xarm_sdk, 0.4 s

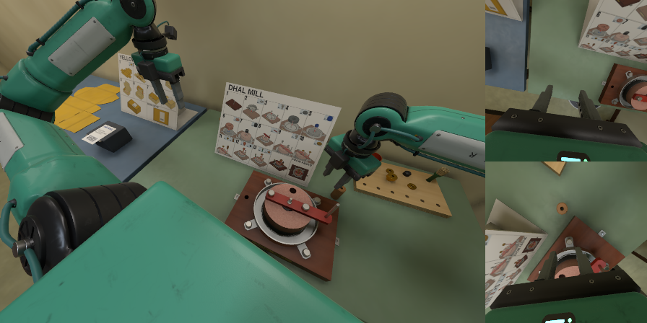R 484 -26 158, -1 0 -100, -57 -82 0, 38. L 368 460 300, 0 0 -100, 17 -99 0, 53. Base. Camera 119 45 548, 54 36 -76, 56 -83 0
right.set_servo_cartesian([484.1, -26.1, 158.0, 179.8, 0.3, -34.8])
right.set_gripper_position(290)
left.set_servo_cartesian([367.8, 459.9, 300.2, 179.8, -0.1, 9.9])
left.set_gripper_position(413)
base.move(0.0, 0.0, 0.0)

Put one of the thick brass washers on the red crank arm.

right.set_servo_cartesian([577.4, -70.4, 144.1, 179.9, 0.1, -30.3])
left.set_servo_cartesian([367.8, 460.1, 300.2, 179.8, 0.0, 9.9])
base.move(-0.1, 0.1, 0.0)
